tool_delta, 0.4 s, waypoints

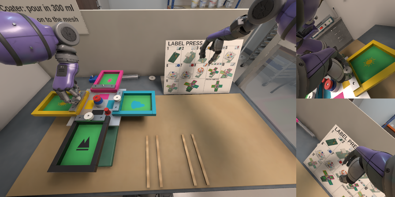R 281 236 454, 0 100 0, -29 0 96, 39, tips 15 20 124, 24 73 125, 6 74 125, -10 40 66. L -302 312 272, 0 100 0, 6 0 100, 21, tips 20 -29 124, 23 -66 126, 5 -62 125, -10 -43 56. Base. Head -2 50. Camera 465, 0 76 65, 100 0 0

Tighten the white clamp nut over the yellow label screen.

R500500500500500500501t500499500i500500500m500500500r500500500 L501499499500500511485t491478492i499514495m501506497r500501500 B500500500 E500500
